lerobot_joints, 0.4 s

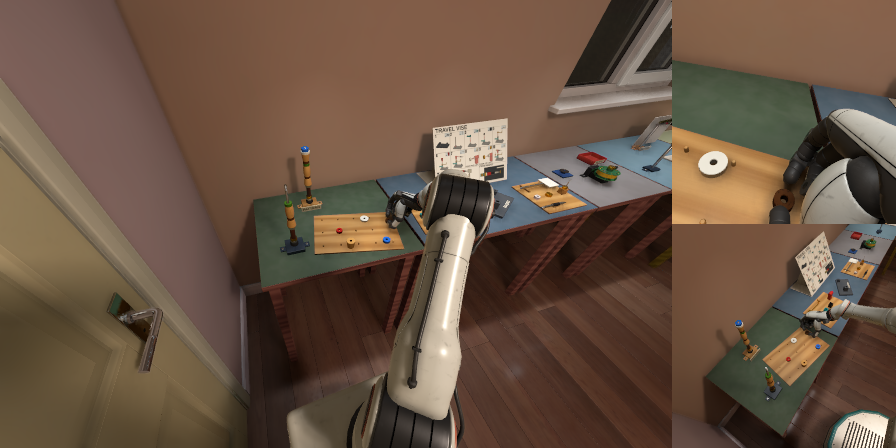R joints 40 48 79 46 41 -65, 716 -353 14, 13 35 -93, 94 -35 0, 15, tips 24 41 155, 24 93 157, 9 61 105, -14 57 94, -30 55 85. Torso joints 425. Camera 21 126 738, 70 -25 -67, -34 -94 0
{"j1.pos": 40.2, "j2.pos": 47.9, "j3.pos": 78.8, "j4.pos": 46.1, "j5.pos": 40.9, "j6.pos": -65.3, "grip.pos": 11, "thumb_x.pos": 23.8, "thumb_y.pos": 40.8, "thumb_z.pos": 155.1, "index_x.pos": 24.2, "index_y.pos": 92.7, "index_z.pos": 156.8, "middle_x.pos": 9.1, "middle_y.pos": 61.4, "middle_z.pos": 105.3, "ring_x.pos": -14.4, "ring_y.pos": 57.2, "ring_z.pos": 93.7, "little_x.pos": -30.1, "little_y.pos": 55.1, "little_z.pos": 84.9, "t1.pos": 425.0}

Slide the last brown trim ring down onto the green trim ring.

{"j1.pos": 40.2, "j2.pos": 47.9, "j3.pos": 79.3, "j4.pos": 47.2, "j5.pos": 40.1, "j6.pos": -66.3, "grip.pos": 9, "thumb_x.pos": 24.8, "thumb_y.pos": 43.8, "thumb_z.pos": 155.1, "index_x.pos": 25.2, "index_y.pos": 89.7, "index_z.pos": 156.8, "middle_x.pos": 9.1, "middle_y.pos": 61.5, "middle_z.pos": 105.6, "ring_x.pos": -14.5, "ring_y.pos": 58.0, "ring_z.pos": 93.1, "little_x.pos": -30.1, "little_y.pos": 55.9, "little_z.pos": 84.0, "t1.pos": 425.0}
